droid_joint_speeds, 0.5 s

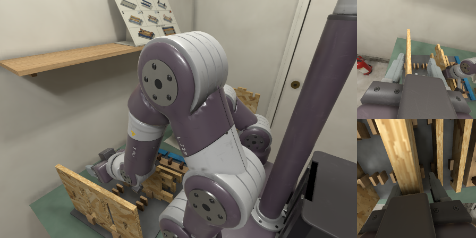R joints -20 50 30 73 -1 25 11, 484 -38 960, 5 1 -100, 17 -99 0, 55. L joints 0 -18 33 145 0 -42 1, 407 189 1259, 88 0 -48, 0 -100 1, 55. Torso joints 890. Base. Camera -45 370 1678, 52 -68 -52, -79 -61 0

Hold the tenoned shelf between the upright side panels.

[0.00, 0.00, 0.00, 0.00, 0.00, 0.01, 0.01, 0.87, 0.00, 0.00, 0.00, 0.00, 0.00, 0.00, 0.00, 0.41, 0.000, 0.000, 0.000, 0.000]
